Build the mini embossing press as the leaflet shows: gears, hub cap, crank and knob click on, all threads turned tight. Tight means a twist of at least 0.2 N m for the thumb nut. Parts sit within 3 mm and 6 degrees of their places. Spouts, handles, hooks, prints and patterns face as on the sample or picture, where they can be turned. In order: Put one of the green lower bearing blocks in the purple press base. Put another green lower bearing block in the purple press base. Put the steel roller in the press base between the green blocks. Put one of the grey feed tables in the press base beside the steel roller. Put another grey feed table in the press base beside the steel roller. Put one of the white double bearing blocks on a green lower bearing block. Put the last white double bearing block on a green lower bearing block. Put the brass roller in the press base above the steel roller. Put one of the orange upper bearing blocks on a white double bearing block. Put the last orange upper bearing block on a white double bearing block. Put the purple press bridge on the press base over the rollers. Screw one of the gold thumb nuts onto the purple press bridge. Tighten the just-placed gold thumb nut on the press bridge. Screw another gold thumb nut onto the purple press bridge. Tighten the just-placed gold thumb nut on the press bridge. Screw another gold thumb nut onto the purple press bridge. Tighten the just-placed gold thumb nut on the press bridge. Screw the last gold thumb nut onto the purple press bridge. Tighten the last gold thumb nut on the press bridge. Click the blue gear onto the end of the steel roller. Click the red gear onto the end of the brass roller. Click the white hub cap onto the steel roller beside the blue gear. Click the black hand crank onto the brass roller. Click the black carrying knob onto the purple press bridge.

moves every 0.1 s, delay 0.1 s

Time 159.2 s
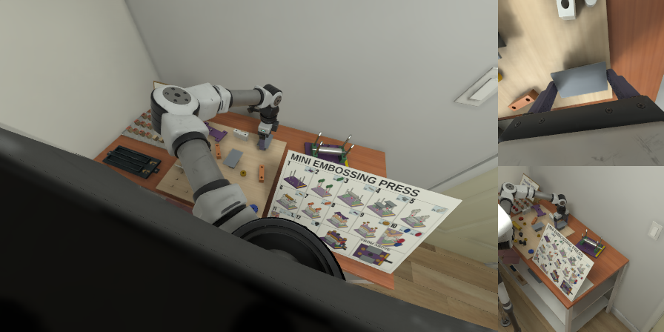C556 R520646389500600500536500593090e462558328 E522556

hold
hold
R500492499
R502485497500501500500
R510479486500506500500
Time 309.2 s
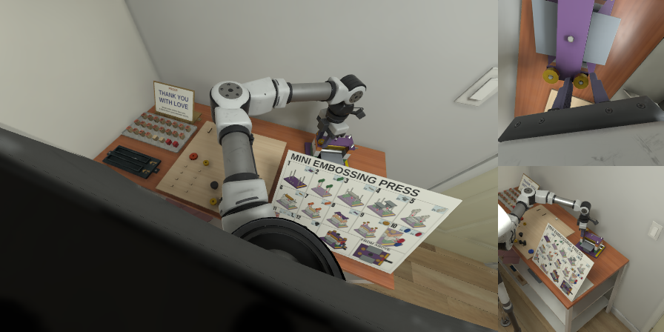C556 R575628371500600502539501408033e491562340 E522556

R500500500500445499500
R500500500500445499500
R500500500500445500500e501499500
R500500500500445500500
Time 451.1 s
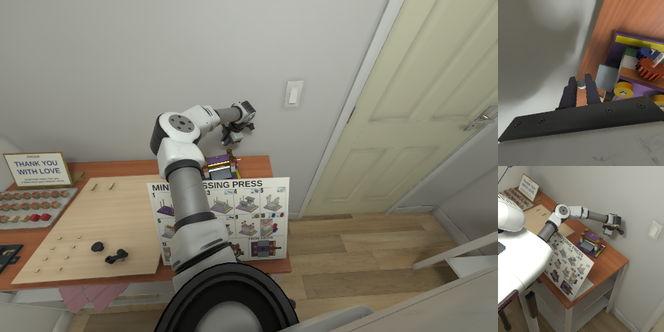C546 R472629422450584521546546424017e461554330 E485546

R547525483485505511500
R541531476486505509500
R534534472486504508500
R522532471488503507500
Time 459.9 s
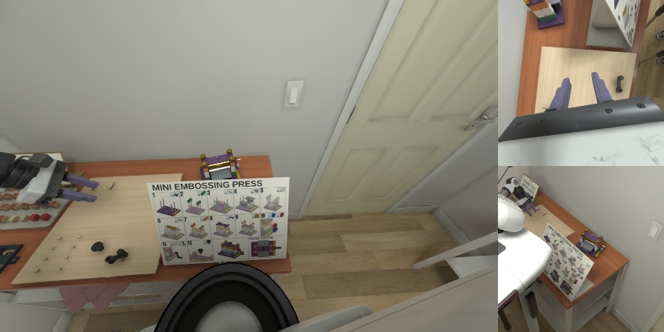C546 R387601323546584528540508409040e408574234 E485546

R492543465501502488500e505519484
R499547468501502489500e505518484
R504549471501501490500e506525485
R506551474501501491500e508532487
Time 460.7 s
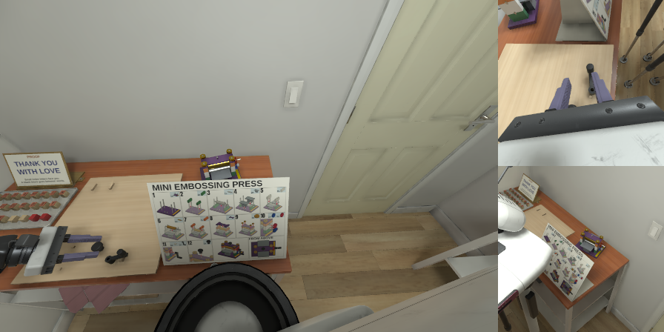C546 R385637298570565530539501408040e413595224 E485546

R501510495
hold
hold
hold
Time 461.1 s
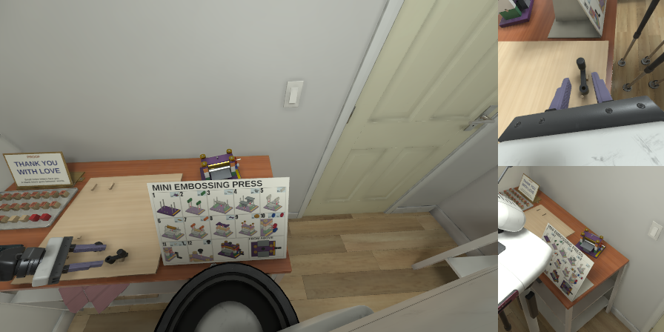C546 R386643295573562529538499408040e414596223 E485546

hold
R500500500
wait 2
R500508500501499500500
R500515500
R500520500
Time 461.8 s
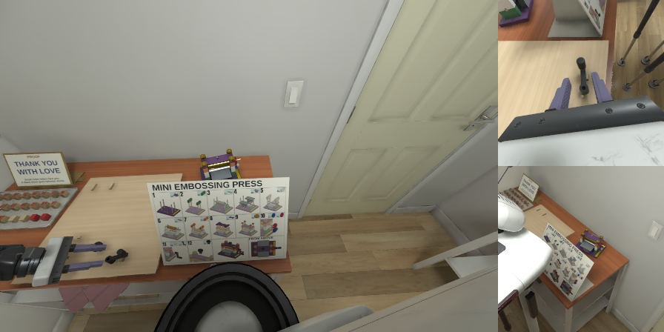C546 R386644295572562530538500408040e414596223 E485546

R500520501500499500500
R500519500
R500516500
R500510500
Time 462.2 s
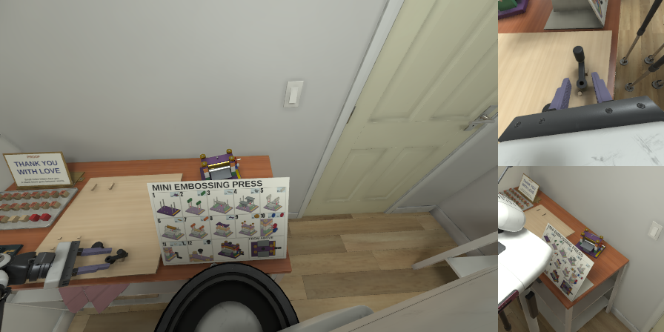C546 R386652295572562531540500408040e415600224 E485546

hold
hold
R500499500500500500468
hold
hold
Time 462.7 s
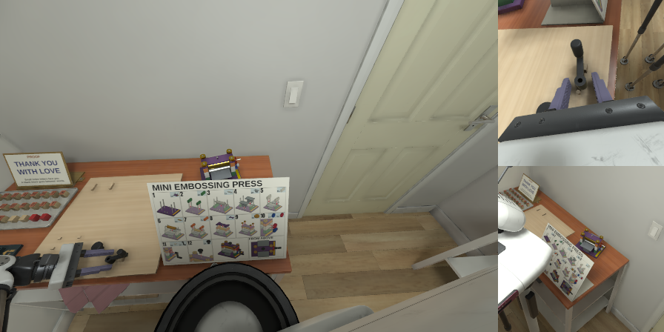C546 R386654295572562531540500408040e415601225 E485546

hold
hold
hold
hold
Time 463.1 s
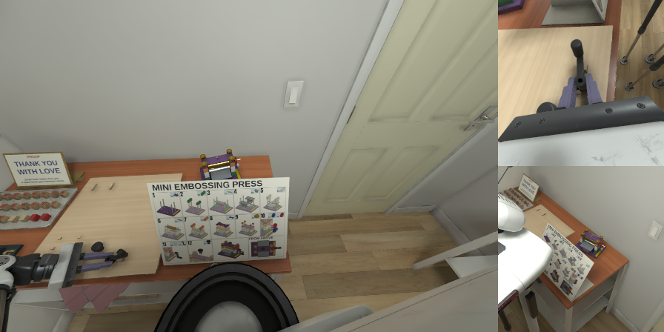C546 R386654295572562531540500408019e415601225 E485546

hold
R500492501500500501491
R500482503
R501470512499500503500
R502462521499500505500
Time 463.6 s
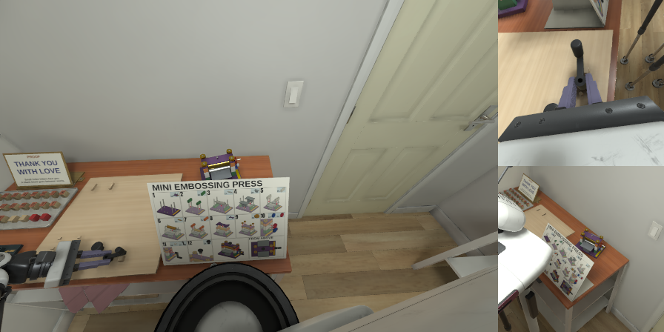C546 R386650296571563531540500408019e414600224 E485546

R502455528499500507500
R503453530498499508500
R505453533498499509500
R507456534498500509500
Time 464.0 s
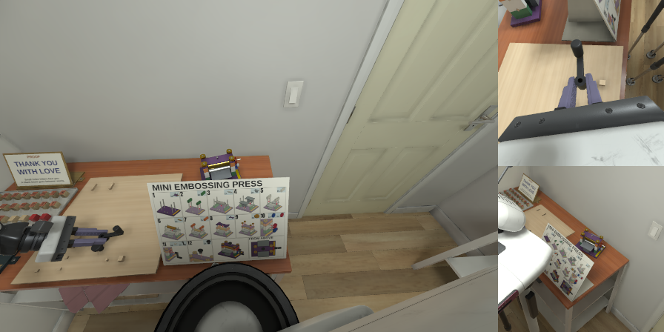C546 R387631307564571529540502408019e412590225 E485546

R511460538498500510500e493469516
R515466542498499511500e494468517
R520474545497499512500
R523482546497500512500
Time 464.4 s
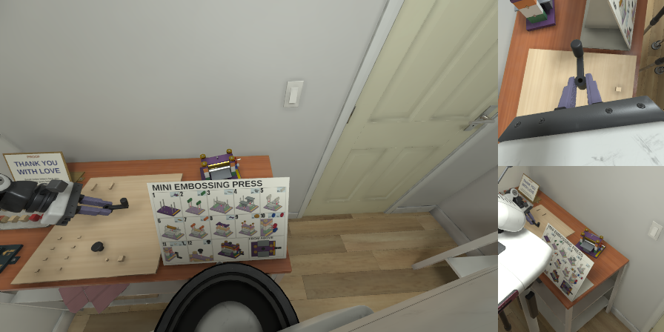C546 R392615324552581527540505409019e409577231 E485546

R526488547497500513500
R528495547497499513500
R530499547497499513500
R530501547497500513500
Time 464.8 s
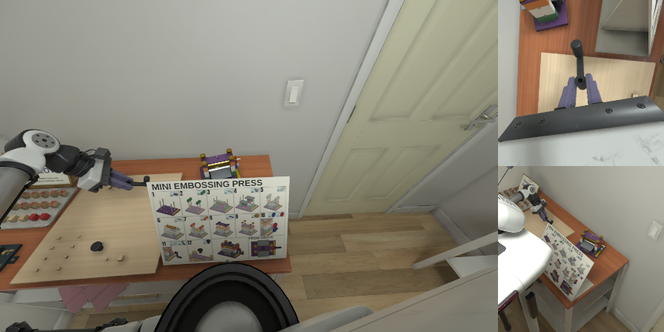C546 R403611343536590523540507408019e408567243 E485546

R531501547497500513500
R531501547497499513500
R532501546497499514500
R533501544496500514500
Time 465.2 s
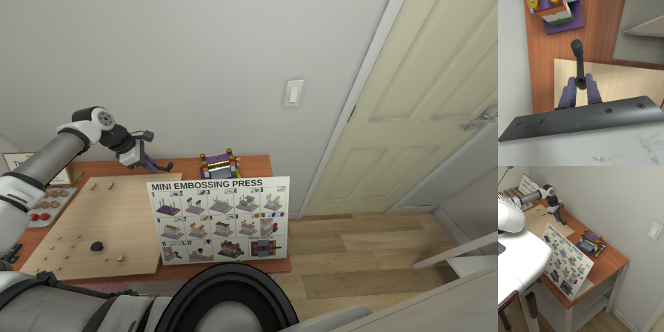C546 R415611363519596518539510408019e409559260 E485546

R536500542496500513500
R538500539496500513500
R541500536497500514500
R544499533497500514500
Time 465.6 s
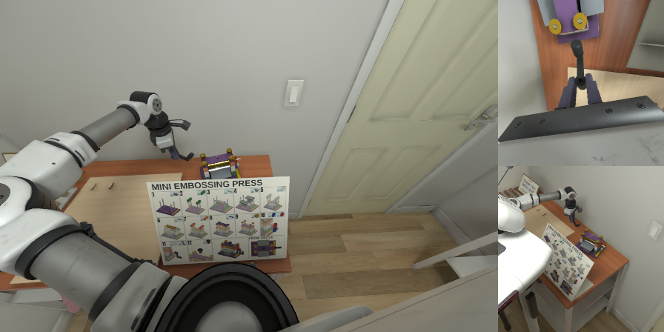C546 R431612380500599512536511408019e416552281 E485546

R546499530496499513500
R547499527496499513500
R549500525496500513500
R550499524496500513500
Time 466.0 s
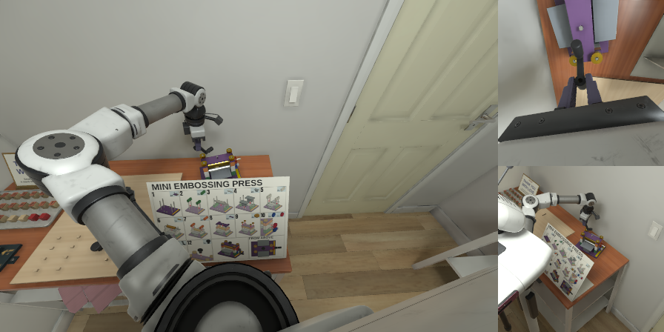C546 R450611392481598507535513407019e429546302 E485546

R550499524496500513500
R550499524496500513500
R550502523496500513500
R550506521495500513500
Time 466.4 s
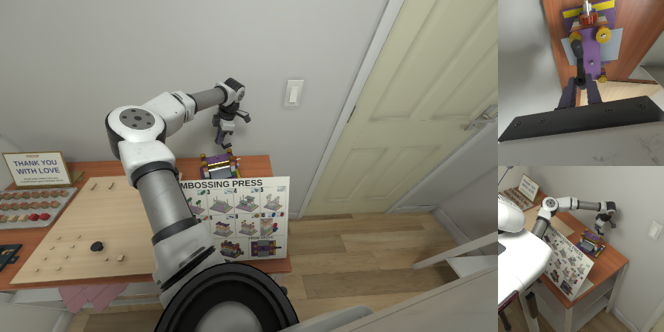C546 R470611402464593501533513406019e449546320 E485546

R548514517496500513500
R546524512496500513500
R538536505496500512500
R531544499497500510500
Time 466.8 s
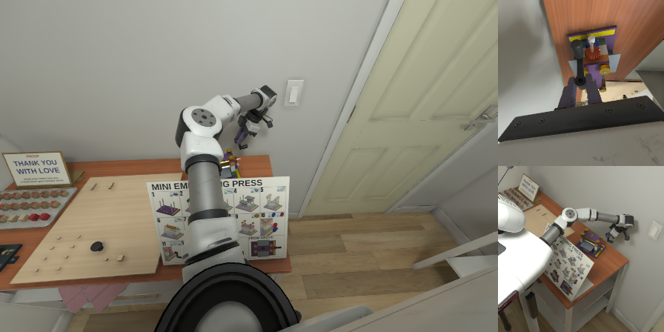C546 R490618409448585494531513406019e474553334 E485546

R521547494498500508500
R513544491498500505500
R502532491499500503500
R495518492
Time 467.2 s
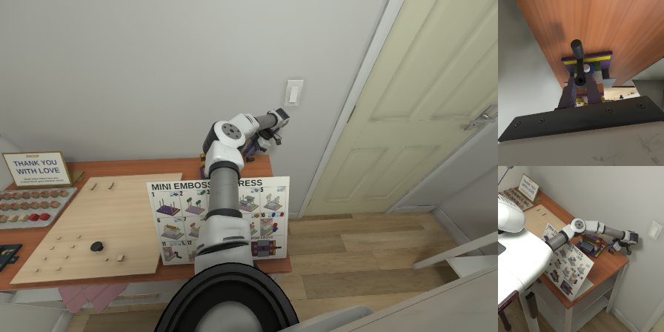C546 R497637406439579491530512405019e486565339 E485546

R494507495
R497502498500500500500
hold
hold
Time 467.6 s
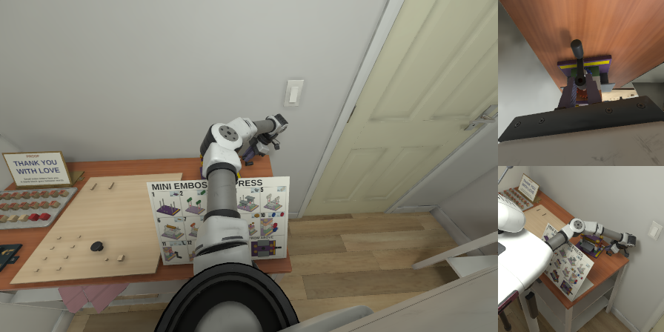C546 R496640405439578491530513405019e484567339 E485546

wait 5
R496500500
R493501499500500499500
R492501499
R494500498
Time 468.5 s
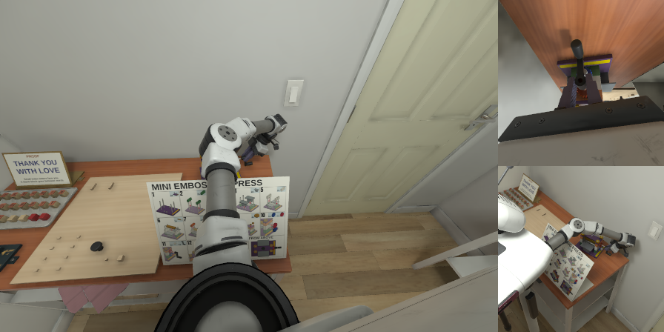C546 R494640405439579491530513405019e483566339 E485546

R494500498
R493500498
R495500498
hold
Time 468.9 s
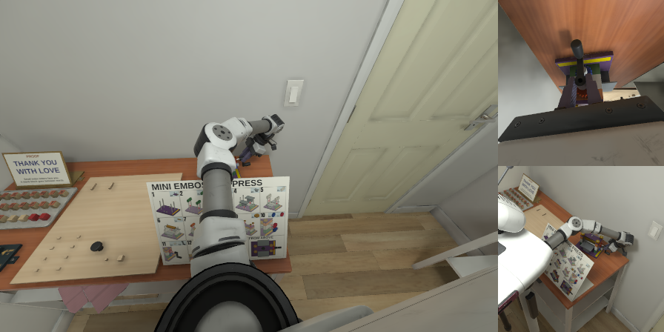C546 R492640404439579491530513405019e480566338 E485546

R500500500
hold
hold
R496500499
R492500497
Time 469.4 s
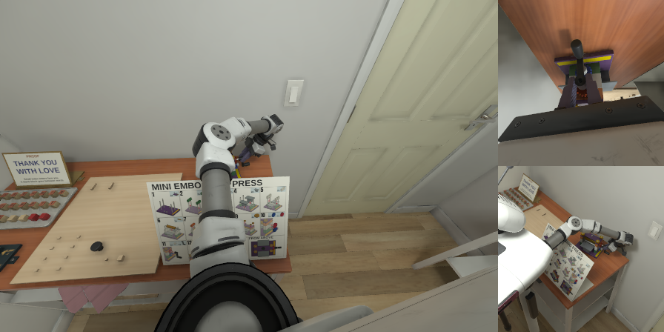C546 R491640404439579491530513405019e480565338 E485546

R490500497
R492500498
R493500499
R492500499500500501500
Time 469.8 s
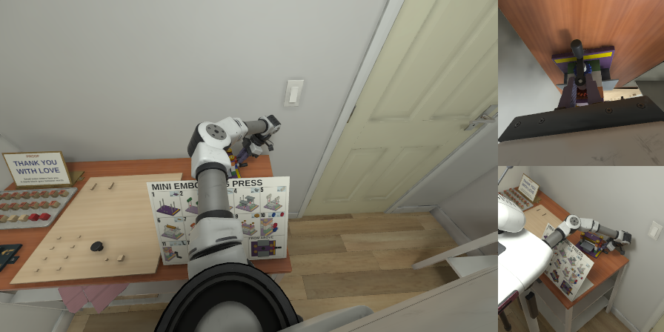C546 R488640403439579491530513405019e477565337 E485546

R490501499500499501500
R488501498
R488501498
hold
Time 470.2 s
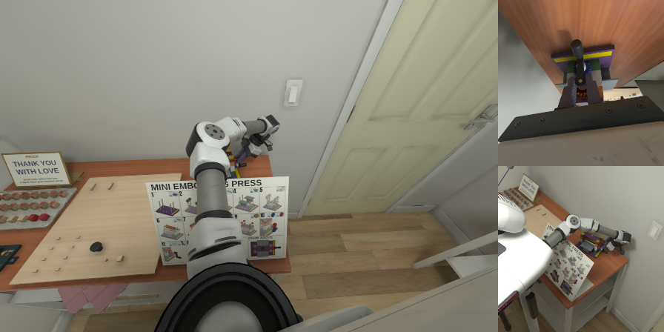C546 R487640402439579491530513406019e476564337 E485546

hold
R494500499500500501500
R499500500500500500500
R503500501
R505500501500501499500
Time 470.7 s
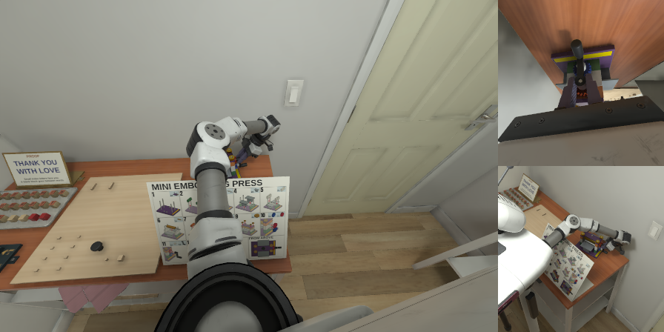C546 R488640402439579491530513405019e477564337 E485546

R505500501
hold
hold
hold
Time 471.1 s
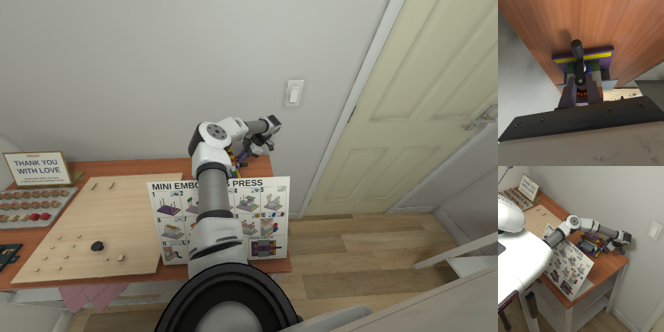C546 R489640403439579491530512405019e477565337 E485546

R499500500
R498500500500500500500
R497500500
R498500500501500500510
hold
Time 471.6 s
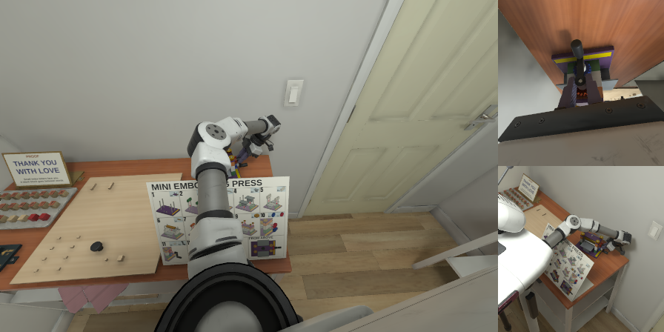C546 R488640403439579491530512405019e477565337 E485546

hold
hold
hold
hold
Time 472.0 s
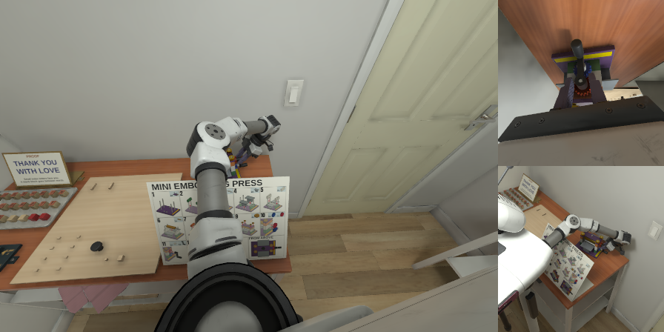C546 R488640403439579492530513405029e477564337 E485546

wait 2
R505493501
R509484502500500500521
R506472504500500499500
R498463505
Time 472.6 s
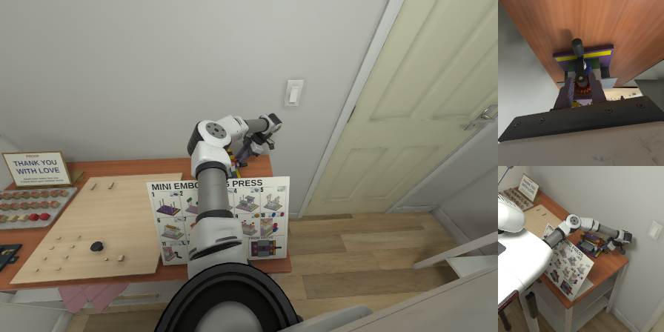C546 R490637403439579492530513405029e478563337 E485546

R487455505500500498500
R478451504501499497500
R468453499501499496500
R462460493501499496500
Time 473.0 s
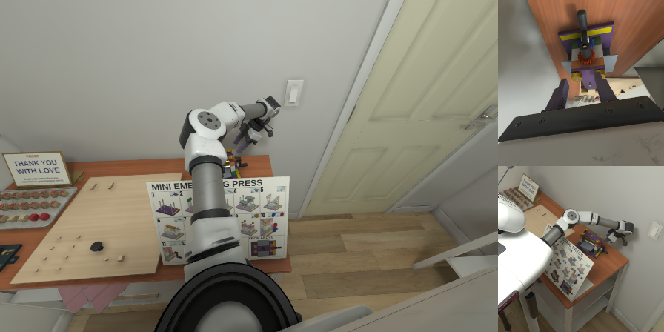C546 R485620405441581492530513406050e474554334 E485546

R456471486501499495500
R452481480501498494500
R450490475501498494500
R450496473501498494500
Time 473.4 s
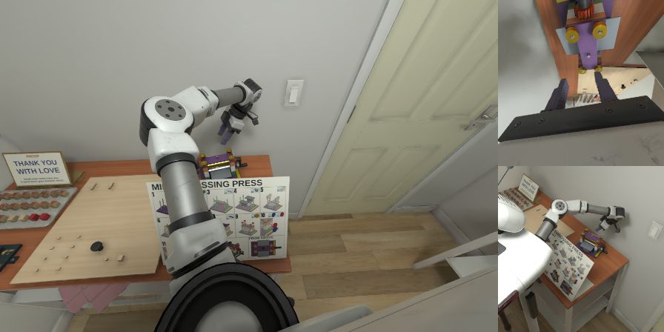C546 R468607399447585493533512406050e458543325 E485546

R451500471501498494500e454493464
R451500471502498494500e454501463
R451501471502499494500e458502461
R451501471501499494500e461508460
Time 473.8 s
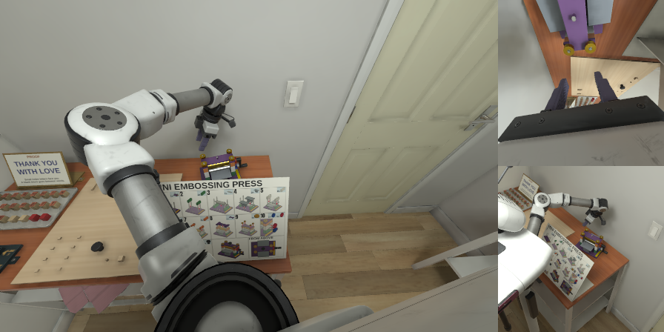C546 R448607388455589494536512407050e439541310 E485546

R452500469501498494500e463512460
R453501467501498494500e467510457
R455501465501498494500
R457501464501498494500
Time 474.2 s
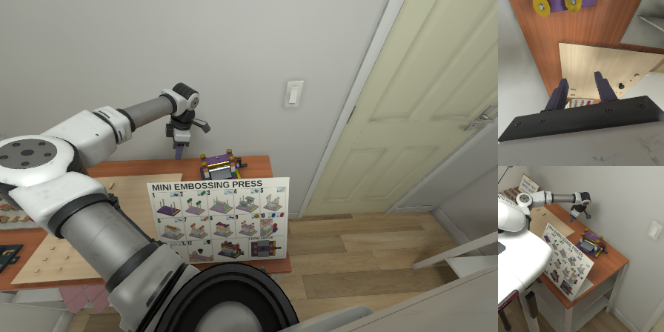C546 R428607375463593495539511408050e424544292 E485546

R458500462501498494500
R459500460501498494500
R460501458501499494500
R462501458501499494500
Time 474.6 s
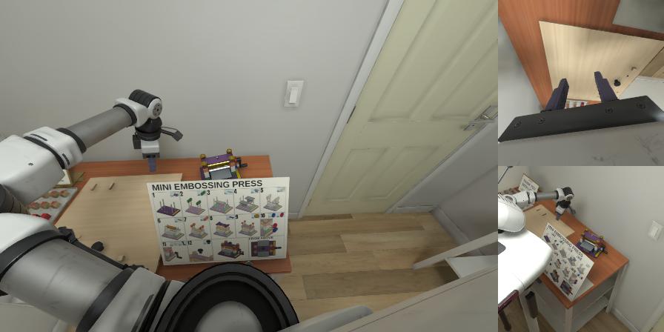C546 R411607359471595496542509410050e416545273 E485546

R463501457501498494500
R463500457501498494500
R463501457501498494500
R464503457501498494500
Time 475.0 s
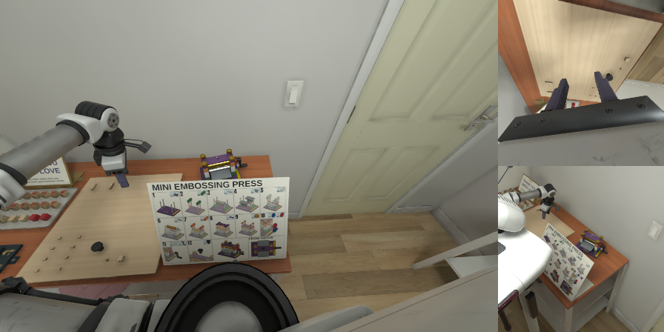C546 R395607341479598497544507411050e412547253 E485546

R465509457501498494500
R466517458501498494500
R470526460501499494500
R474534464501499494500
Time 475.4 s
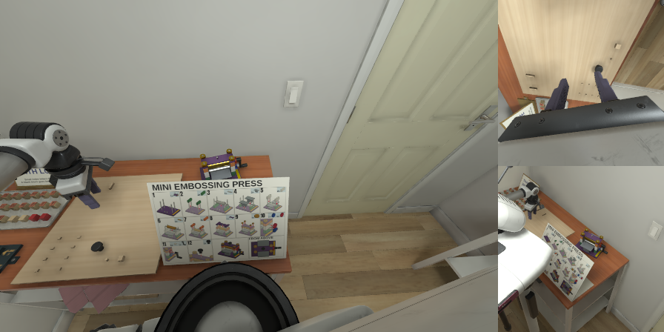C546 R381611324488599498547504412050e411551238 E485546

R479542469501498495500
R484548473500498495500
R488549478500499496500
R492545483500499497500
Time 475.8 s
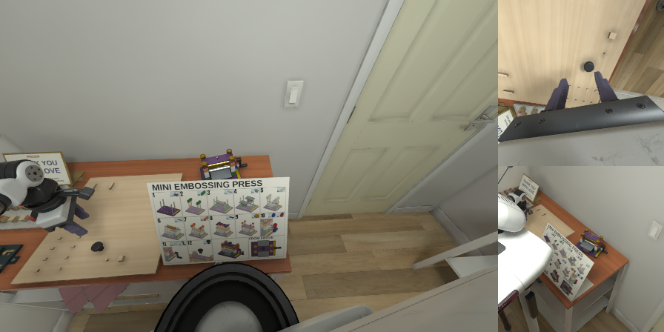C546 R371627310496600500549502413050e411562229 E485546

R495534488501499498500
R496522492500499498500
R498511496500500499500
hold
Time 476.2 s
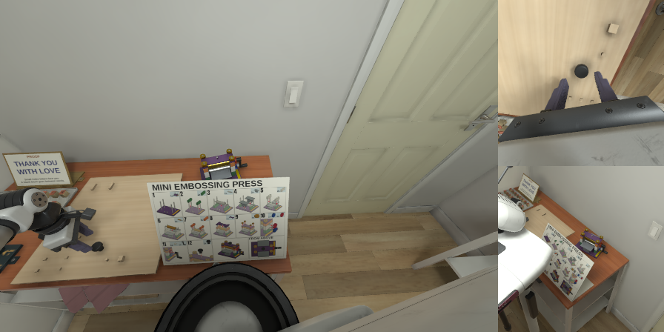C546 R369642304500600500550500414050e411570226 E485546

hold
hold
hold
R500507500
R500515501
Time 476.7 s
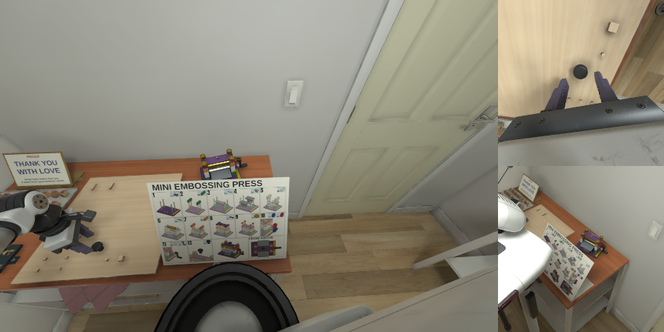C546 R369643304500600500550500413050e410570226 E485546

R500520501
R500520501
R500518500
R501515500
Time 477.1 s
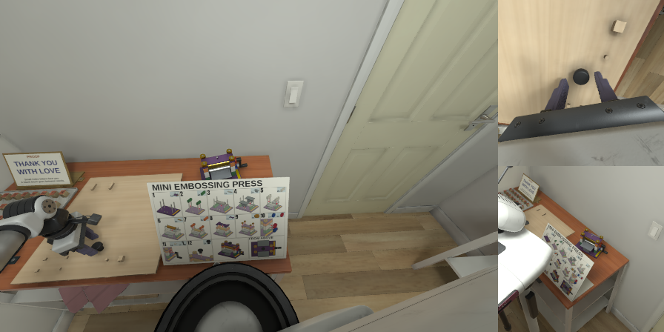C546 R368650304500600500550500413050e410574227 E485546

R500509500
hold
hold
R500500500500500500468
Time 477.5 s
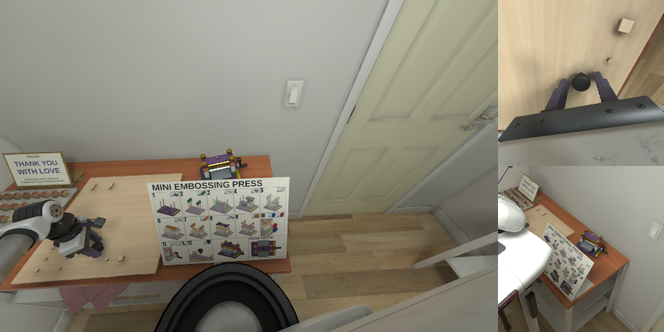C546 R368654304500600500550500413050e410576227 E485546

hold
hold
hold
hold
hold
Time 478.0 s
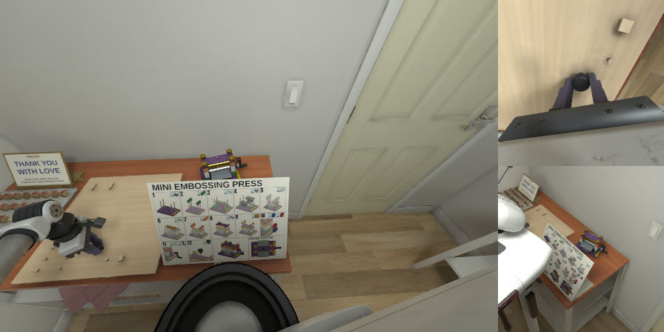C546 R368654304500600500550500413030e410576227 E485546

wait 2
R501492500
R502483503
R507473513
R514468524500501500500
